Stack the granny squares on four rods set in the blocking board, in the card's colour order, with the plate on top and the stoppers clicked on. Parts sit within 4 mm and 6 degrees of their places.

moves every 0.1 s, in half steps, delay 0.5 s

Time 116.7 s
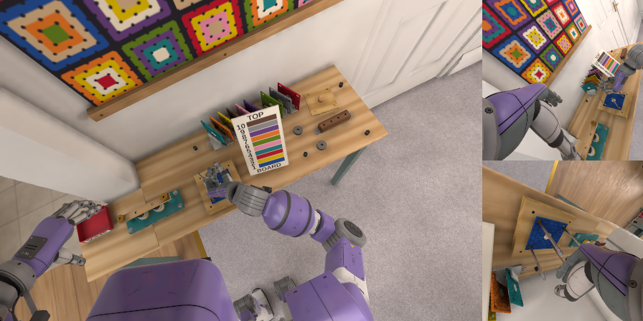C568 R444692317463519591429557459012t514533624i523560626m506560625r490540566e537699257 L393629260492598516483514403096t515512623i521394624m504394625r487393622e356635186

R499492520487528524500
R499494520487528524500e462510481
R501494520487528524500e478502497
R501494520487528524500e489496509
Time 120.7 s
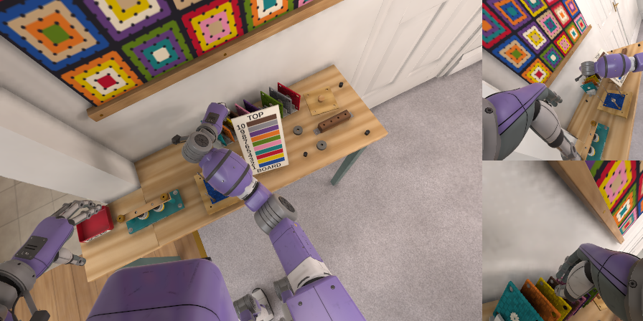C568 R450690362502593537537465586012t514533624i523560626m506560625r490540566e493678275 L393629260492598516483514403096t515512623i521394624m504394625r487393622e356635186

R512528504498514516500
R506536501499506506500
R502524500
R500508500
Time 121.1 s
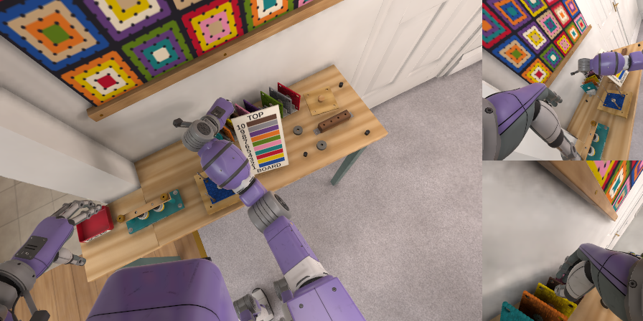C568 R452691365489594533559479578012t514533624i523560626m506560625r490540566e490675276 L393629260492598516483514403096t515512623i521394624m504394625r487393622e356635186

R500500500
hold
hold
hold
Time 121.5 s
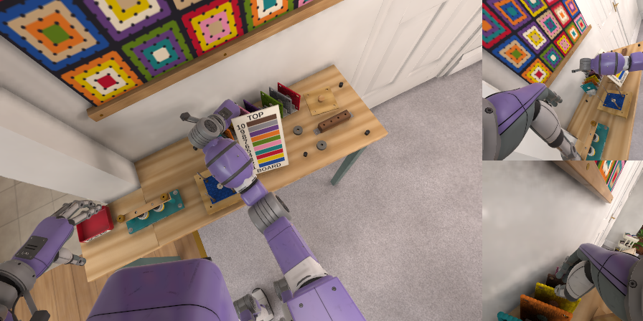C568 R454697366483593532567487573012t514533624i523560626m506560625r490540566e491677275 L393629260493598516483514403096t515512623i521394624m504394625r487393622e356635186

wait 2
R500514498
R498526498
R498532498
R498528498
R500520500
hold
